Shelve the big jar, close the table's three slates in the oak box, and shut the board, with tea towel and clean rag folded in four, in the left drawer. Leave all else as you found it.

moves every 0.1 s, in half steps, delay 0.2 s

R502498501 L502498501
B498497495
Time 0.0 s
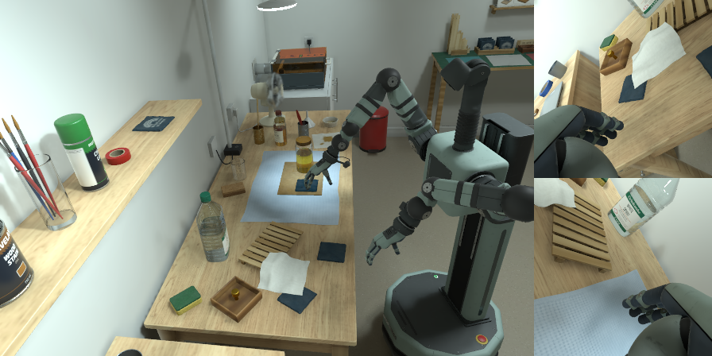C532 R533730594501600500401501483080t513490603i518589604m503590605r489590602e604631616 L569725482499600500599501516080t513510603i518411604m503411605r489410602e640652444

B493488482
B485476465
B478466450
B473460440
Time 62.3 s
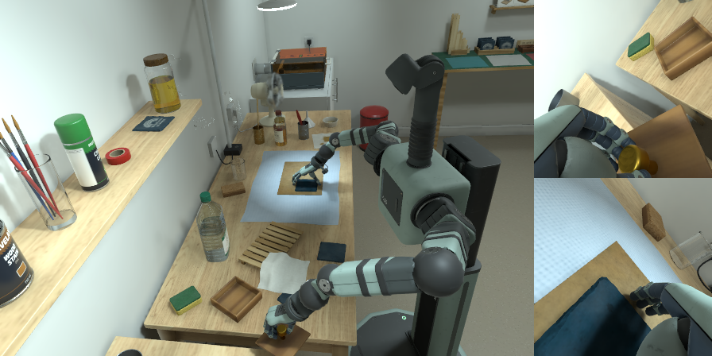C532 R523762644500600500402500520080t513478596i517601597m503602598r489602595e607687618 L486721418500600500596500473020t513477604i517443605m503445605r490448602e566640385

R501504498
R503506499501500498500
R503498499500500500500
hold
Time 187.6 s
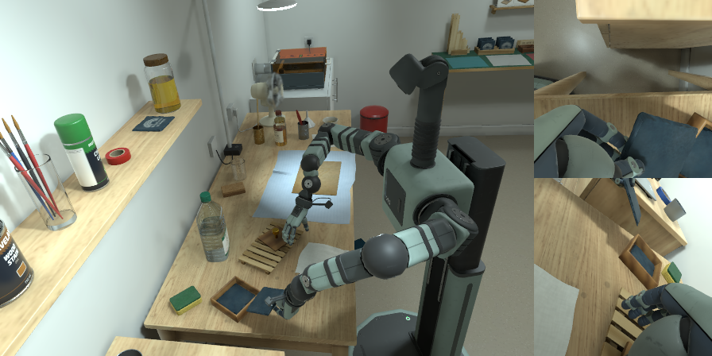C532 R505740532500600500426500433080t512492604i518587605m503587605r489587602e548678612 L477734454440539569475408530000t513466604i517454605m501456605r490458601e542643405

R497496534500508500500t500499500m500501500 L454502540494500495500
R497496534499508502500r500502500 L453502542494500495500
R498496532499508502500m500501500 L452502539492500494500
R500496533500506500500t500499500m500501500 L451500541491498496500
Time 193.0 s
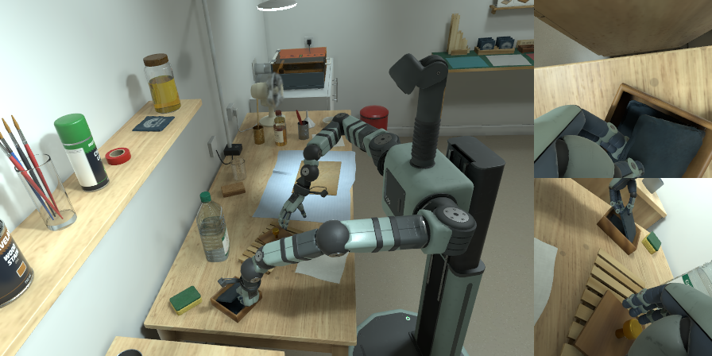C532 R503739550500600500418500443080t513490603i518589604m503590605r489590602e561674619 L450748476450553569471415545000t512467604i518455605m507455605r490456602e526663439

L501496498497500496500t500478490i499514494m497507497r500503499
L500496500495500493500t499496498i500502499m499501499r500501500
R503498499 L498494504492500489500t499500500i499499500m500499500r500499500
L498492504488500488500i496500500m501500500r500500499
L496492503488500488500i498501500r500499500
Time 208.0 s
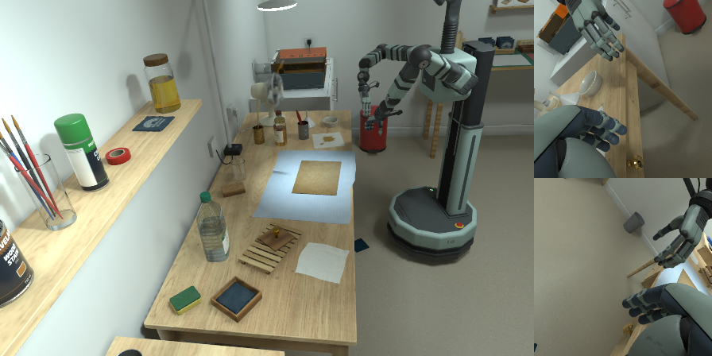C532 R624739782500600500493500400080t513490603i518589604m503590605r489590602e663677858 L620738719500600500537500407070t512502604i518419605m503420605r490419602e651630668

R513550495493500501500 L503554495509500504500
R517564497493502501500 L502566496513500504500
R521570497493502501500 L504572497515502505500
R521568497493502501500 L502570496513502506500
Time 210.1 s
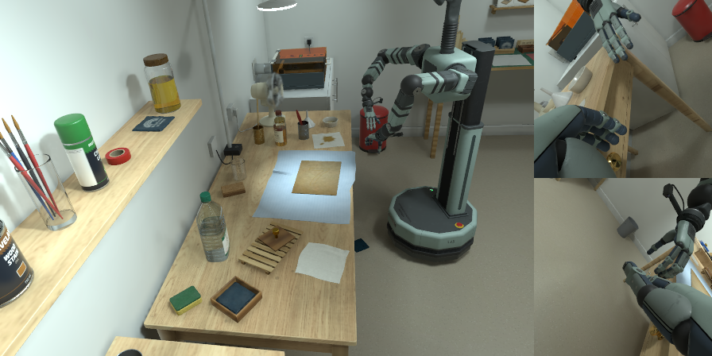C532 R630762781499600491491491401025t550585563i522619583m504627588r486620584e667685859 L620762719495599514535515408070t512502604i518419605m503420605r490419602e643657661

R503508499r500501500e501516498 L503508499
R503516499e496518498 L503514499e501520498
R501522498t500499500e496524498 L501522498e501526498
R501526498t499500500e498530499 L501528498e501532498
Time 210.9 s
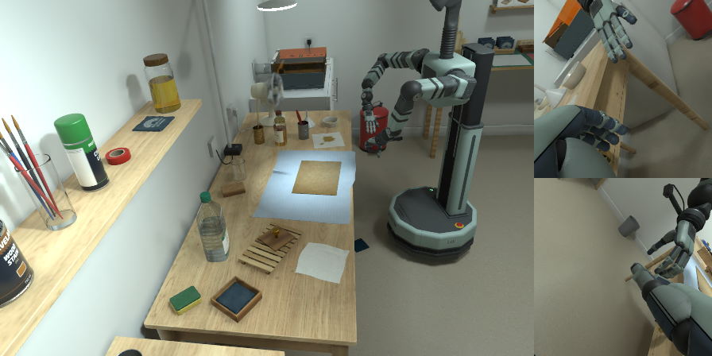C532 R630771781499600491491491401025t546587562i522620581m504629586r485622582e667695859 L620771719495599514535515408070t512502604i518419605m503420605r490419602e643667661

R503550499e495544496 L501550498e496552503
R504542497e496542498 L503544499e499546502
R503540499r500500501e498542499 L502540501e500544500
R503540499e498542499 L503538499e500542500
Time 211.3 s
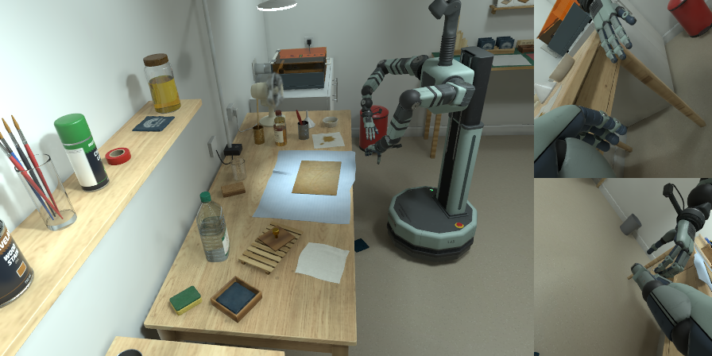C532 R630782781499600491491491401024t546587562i522620581m504629586r485622581e667705859 L620782719495599514535515408070t512502604i518419605m503420605r490419602e642677661

R503540499e498542499 L501540498e500542500
R501540498e498544499 L501540498e499544502
R501540498e498544499 L502542501e499544502
R503542499e498544499 L502542501e500546500
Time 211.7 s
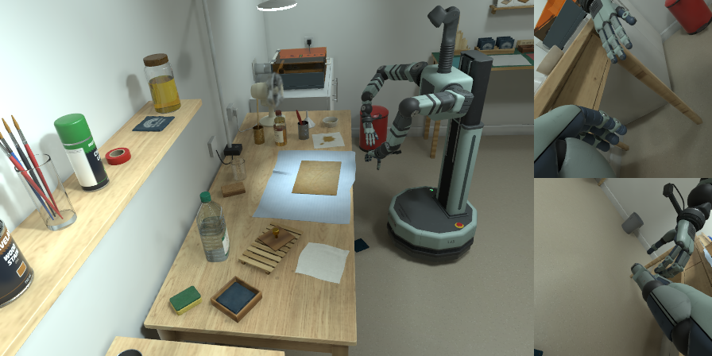C532 R630791781499600491491491401024t546587562i522620581m504629586r485622582e667714859 L620791719495599514535515408070t512502604i518419605m503420605r490419602e642687661

R503542499r500500499e498546499 L501544498e500546500
R502544501e498546499 L501544498e500546500
R502544501e498546499 L503544499e499548502
R500544500e498546499 L503544499e499548502
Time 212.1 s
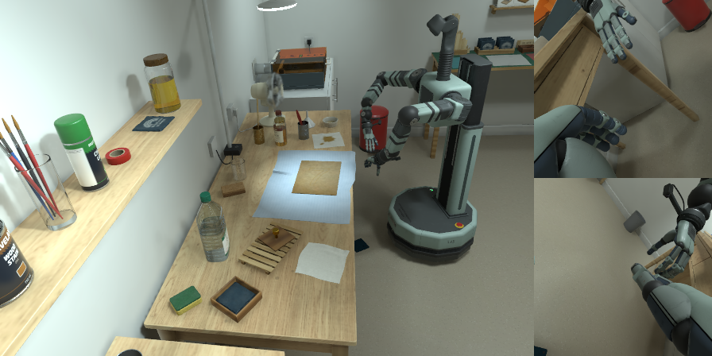C532 R630800781499600491491491401024t546587562i522620581m504629586r485621582e667724859 L620801719495599514535515408070t512502604i518419605m503420605r490419602e642696661

R501542498e498546499 L501542498e500546500
R501542498r500500501e498546499 L501542498e500546500
R503544499e498546499 L503544499e500548500
R503546499e498546499 L502546501e499550502
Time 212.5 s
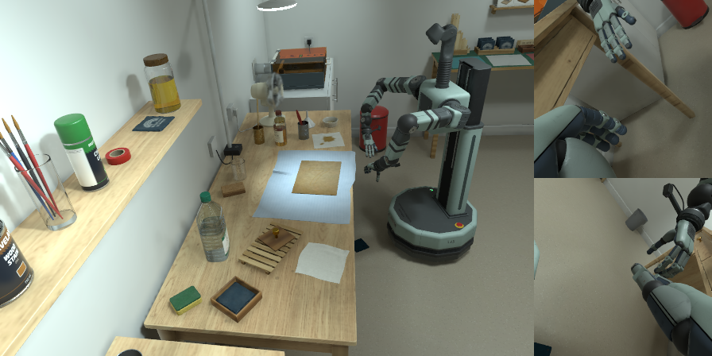C532 R630810781499600491491491401024t546587562i522620581m504629586r485622581e667734859 L620810719494599514535515408070t512502604i518419605m503420605r490419602e643706661

R501546498e499548497 L500546500e499550502
R501538498r500500499e498542499 L501538498e500542500
R502538501e498542499 L503538499e500542500
R502542501r500500499e498544499 L503542499e499546502
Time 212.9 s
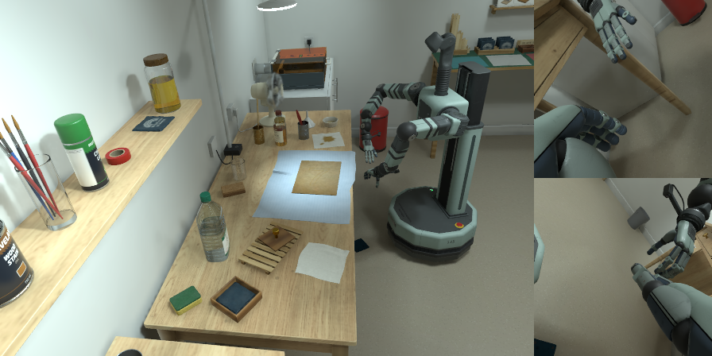C532 R630821781499600491491491401024t546587562i522620581m504629586r485622582e666744859 L620821719495599514535515408070t512502604i518419605m503420605r490419602e642716661

R503544499e498546499 L501544498e499548502
R501542498e498546499 L500544500e500546500
R501546498e499548497 L500546500e499548502
R500542500e498542499 L503542499e499544502
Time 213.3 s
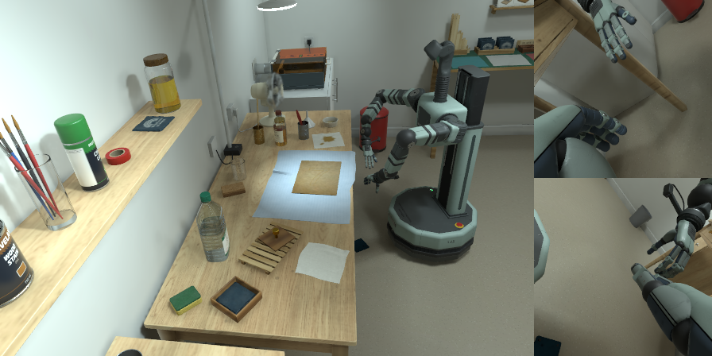C532 R631830781499600491491491401024t546587562i522620581m504629586r485622581e667753859 L620830719495599514535515408070t512502604i518419605m503420605r490419602e643726661

R500542500e498542499 L503542499e500544500
R503540499e498544499 L500540500e500544500
R503540499e498544499 L500540500e500544500
R500540500e498544499 L501540498e500544500
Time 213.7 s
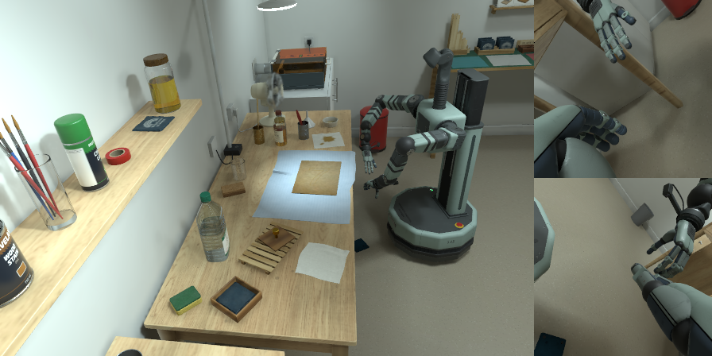C532 R630840781499600491491491401024t546587562i522620581m504629586r485622581e667763859 L620840719495599514535515408070t512502604i518419605m503420605r490419602e642735661

R500542500e498546499 L503542499e500546500
R503546499e498546499 L503546499e499548502
R503544499e498546499 L500544500e499548502
R501542498e498546499 L500542500e500546500
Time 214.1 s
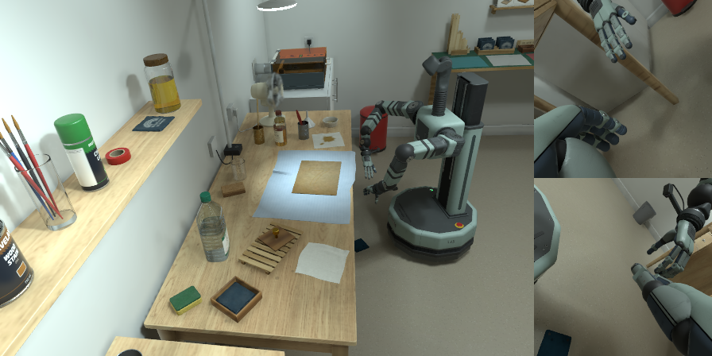C532 R630849781499600491491491401024t546587562i522620581m504629586r485622581e667773859 L620849719495599514535515408070t512502604i518419605m503420605r490419602e643745661

R500538500e500544500 L500538500e500542500
R500532500e500540500 L503534499e500538500
R500526500e500534500 L503528499e501530498
R503522499e498526499 L501520498e500524500
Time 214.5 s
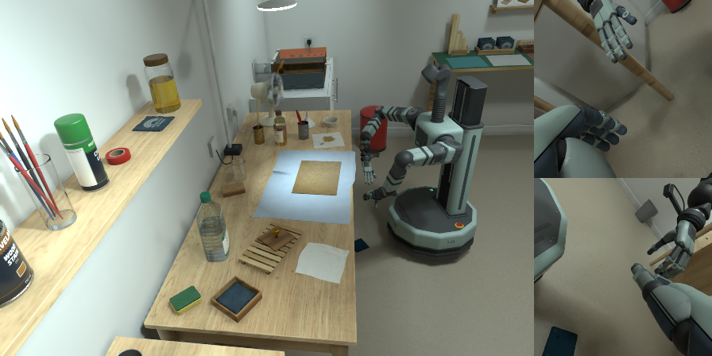C532 R630858781499600491491491401024t546587562i522620581m504629586r485622581e667782859 L620858719495599514535515408070t512502604i518419605m503420605r490419602e643754661

R503516499e498516499 L500514500e500518500
R500508500e498510499 L502508501e499512502
Le499506502
L501500498
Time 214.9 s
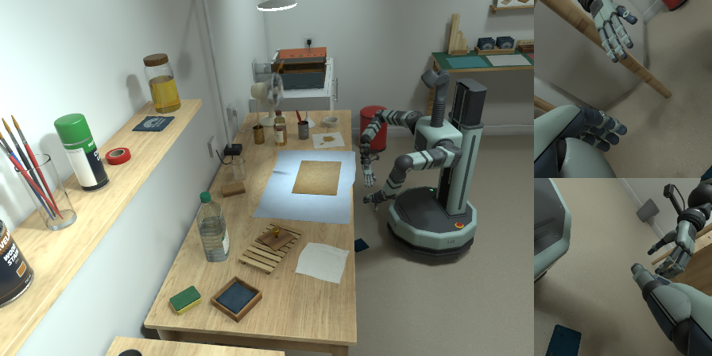C532 R631862781499600491491491401024t546587562i522620581m504629586r485622581e667786859 L620862719495599514535515408070t512502604i518419605m503420605r490419602e643757661

hold
hold
hold
L500502500
R501506498 L502508501
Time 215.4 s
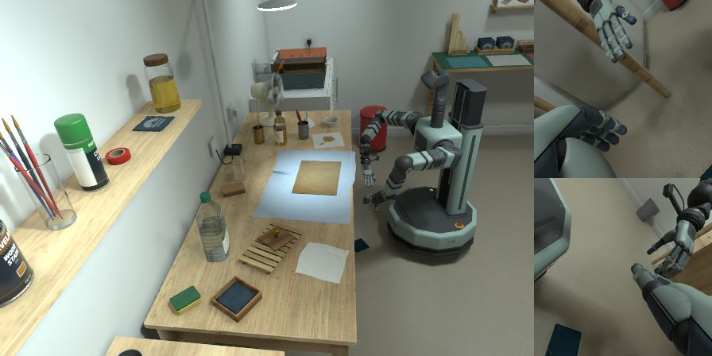C532 R630862781499600491491491401024t546587562i522620581m504629586r485622581e667786859 L620862719495599514535515408070t512502604i518419605m503420605r490419602e643757661

R501516498e498516499 L502514501e500518500
R502524501e500528500 L501524498e500528500
R502532501e500536500 L501532498e500534500
R500538500e498540499 L500538500e499542502
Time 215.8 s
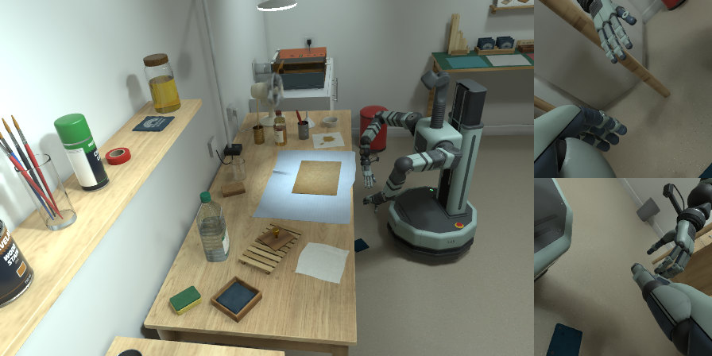C532 R630866781499600491491491401024t546587562i522620581m504629586r485622581e667789859 L620866719495599514535515408070t512502604i518419605m503420605r490419602e643761661

R501546498e496546498 L500546500e499550502
R501552498e497550496 L502554501e497556501
R500548500e497546496 L503548499e497550501
R500540500e498540499 L501540498e499542502
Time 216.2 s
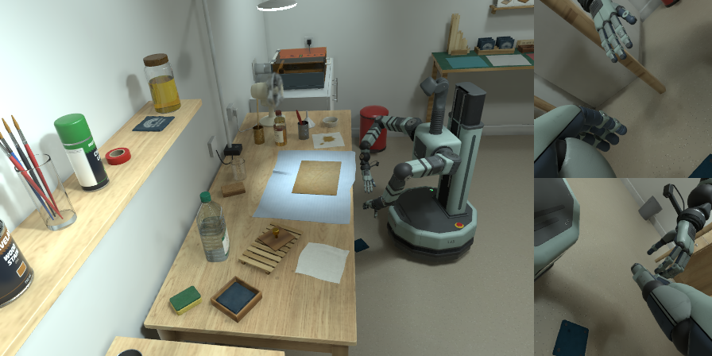C532 R630876781499600491491491401024t546587562i522620581m504629586r485622581e667799859 L620876719495599514535515408070t512502604i518419605m503420605r490419602e643771661

R503540499e498542499 L500540500e499544502
R503542499e498544499 L500542500e500546500
R502542501e498544499 L500542500e500546500
R500542500e498546499 L501542498e500546500
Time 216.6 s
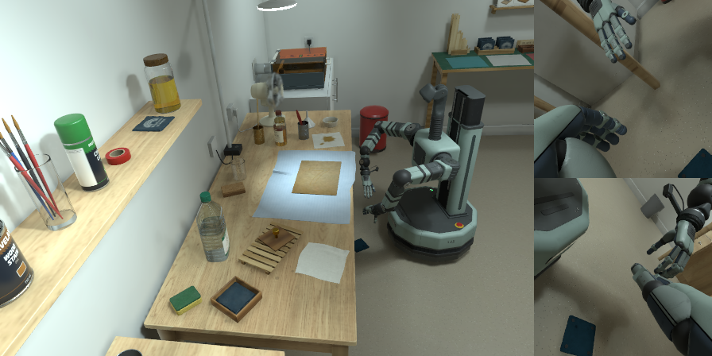C532 R631886781499600491491491401024t546587562i522620581m504629586r485622581e666808859 L620886719495599514535515408070t512502604i518419605m503420605r490419602e642780661

R500544500e498546499 L503544499e500546500
R501544498e498546499 L500544500e500546500
R501544498e498546499 L500544500e500548500
R502544501e500546500 L500544500e500546500
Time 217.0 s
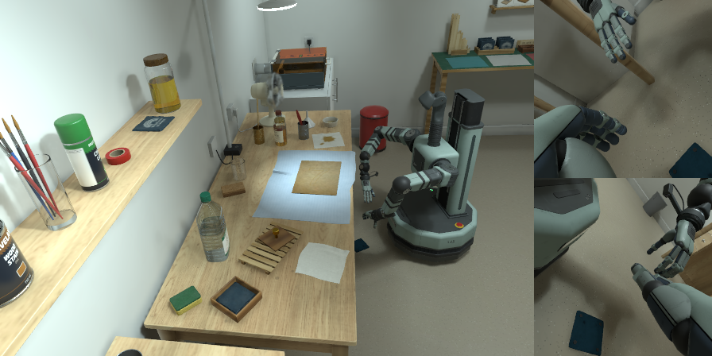C532 R630895781499600491491491401024t546587562i522620581m504629586r485622581e666818859 L620895719495599514535515408070t512502604i518419605m503420605r490419602e642790661

R502544501e500546500 L501544498e499546502
R500542500e498546499 L500544500e499546502
R500542500e498546499 L500542500e500546500
R500544500e498546499 L502544501e500548500
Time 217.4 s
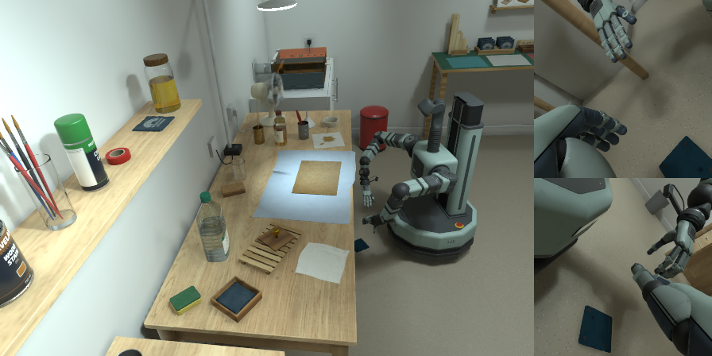C532 R631905781499600491491491401024t546587562i522620581m504629586r485622581e666828859 L620905719495599514535515408070t512502604i518419605m503420605r490419602e642800661

R501544498e498546499 L503544499e500546500
R501544498e498546499 L501544498e500548500
R500546500e498548499 L500546500e499548502
R500544500e500546500 L500544500e499548502
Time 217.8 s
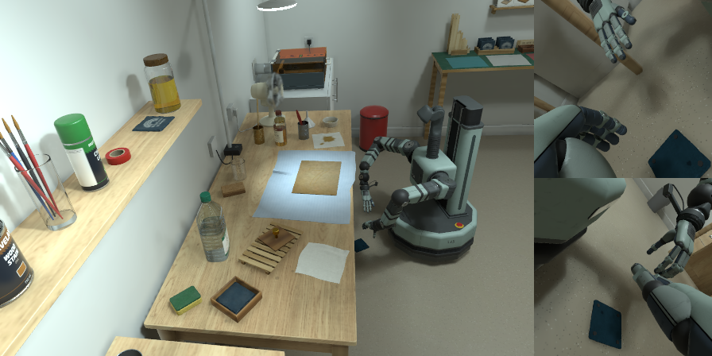C532 R631915781499600491491491401024t546587562i522620581m504629586r485622581e666838859 L620915719495599514535515408070t512502604i518419605m503420605r490419602e643810661

R502544501e500546500 L500544500e500546500
R502544501e500546500 L500544500e500548500
R500542500e500546500 L500542500e500546500
R500534500e500542500 L500536500e501538498
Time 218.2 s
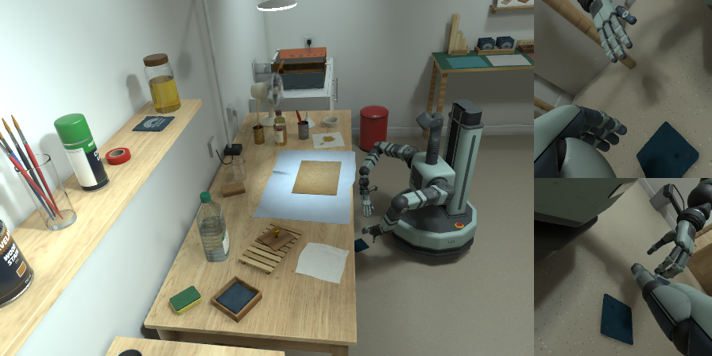C532 R631925781499600491491491401024t546587562i522620581m504629586r485622581e666848859 L620925719495599514535515408070t512502604i518419605m503420605r490419602e642820661

R500526500e502536501 L500526500e503530499
R500518500e500524500 L501518498
R500510500e498512499 L501510498
hold
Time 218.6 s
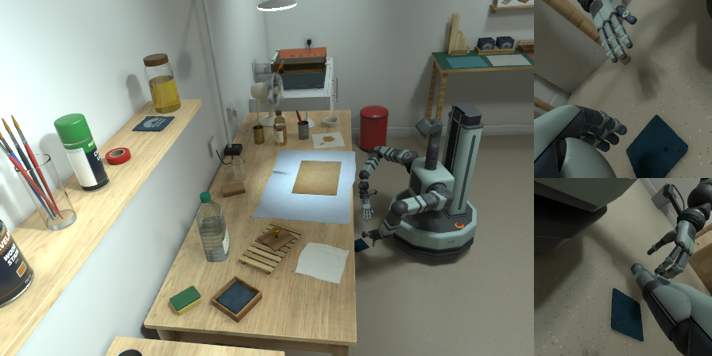C532 R631932781499600491491491401024t546587562i522620581m504629586r485622581e667855859 L620932719495599514535515408070t512502604i518419605m503420605r490419602e643826661

hold
hold
R492508498501500503500 L498506504
R484516497500500504500 L496512509
R474524494501498507500 L492518512
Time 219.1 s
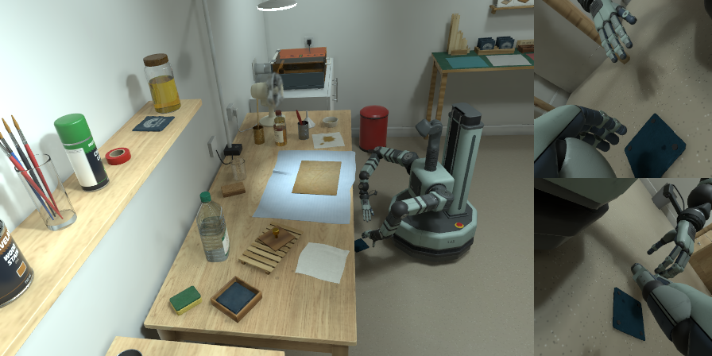C532 R630932781499600491491491401024t546587562i522620581m504629586r485622581e666856859 L620932719495599514535515408070t512502604i518419605m503420605r490419602e643827661

R468530493500498509500 L489522513
R464534492500498509500 L489522514502500501500
R463534493502498510500 L488522516
R463532493501498512500 L486524515
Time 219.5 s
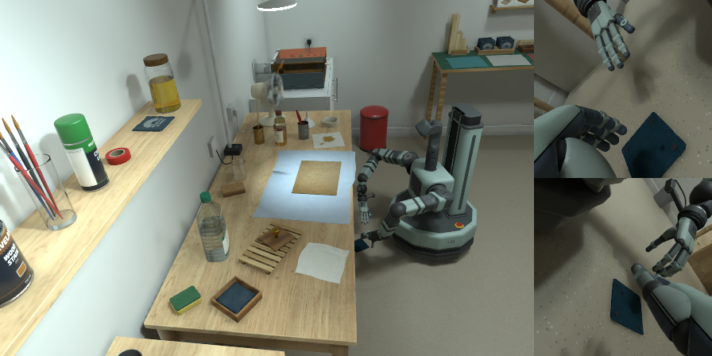C532 R624938780494599491493491401024t546587562i522620581m504629586r485622581e662859855 L618936721495599514535515408070t512502604i518419605m503420605r490419602e641832664

R463534493499496511500 L487524514
R463534493500496509500 L489524514
R463532493502498510500 L489524514
R462532491502498510500 L489524514
